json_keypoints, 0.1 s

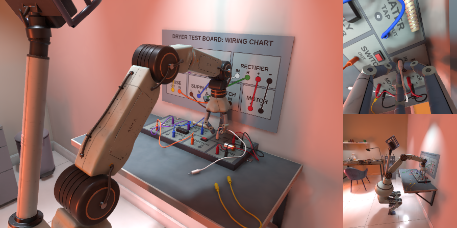R 578 -17 69, 2 -6 -100, 61 -79 6, 21, tips 0 -18 147, 16 10 147, -16 9 146. Base. Camera -260 -480 505, 71 61 -36, 65 -76 1
{"arm": {"points": [575.8, -9.9, 189.3, 565.5, -0.5, 68.3, 590.5, -32.7, 70.6], "thumb": [0.0, -18.3, 146.5], "index": [15.6, 9.7, 146.6], "middle": [-16.1, 9.2, 146.1]}, "base": [0.0, 0.0, 0.000]}

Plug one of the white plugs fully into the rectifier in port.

{"arm": {"points": [578.3, -16.6, 191.4, 565.4, -1.6, 71.3, 590.8, -33.2, 71.5], "thumb": [0.0, -17.8, 145.9], "index": [15.5, 10.1, 146.5], "middle": [-16.3, 9.3, 146.1]}}
